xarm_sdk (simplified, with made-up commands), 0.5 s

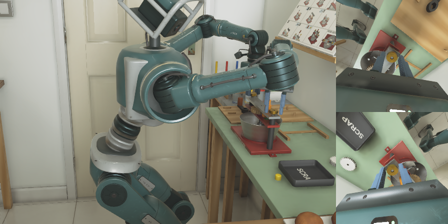R 424 -120 159, 0 1 -100, -86 51 0, 37. L 432 92 162, 0 0 -100, 94 33 0, 37. Base. Camera -144 -1285 579, 16 93 -33, 99 -17 1
right.set_servo_cartesian([424.1, -119.7, 159.3, 179.8, 0.5, -120.4])
right.set_gripper_position(285)
left.set_servo_cartesian([431.6, 92.2, 162.0, -180.0, -0.1, 109.5])
left.set_gripper_position(285)
base.move(0.0, 0.0, 0.0)

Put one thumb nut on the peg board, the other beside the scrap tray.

right.set_servo_cartesian([423.9, -119.9, 159.3, 179.2, -0.1, -183.7])
left.set_servo_cartesian([431.3, 92.2, 161.3, -180.0, -0.1, 46.1])
base.move(-0.1, 0.0, 0.0)
